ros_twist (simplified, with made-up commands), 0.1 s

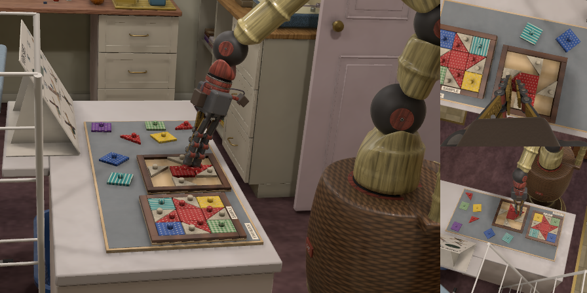R 509 -50 78, 28 10 -96, 35 -94 0, 9. Camera 698 1558 795, -15 -91 -39, -99 12 8

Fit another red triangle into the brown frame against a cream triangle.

twist: {linear: {x: -0.002, y: 0.002, z: -0.028}, angular: {x: 0.00, y: 0.00, z: 0.00}}
gripper: {position: 0.008}
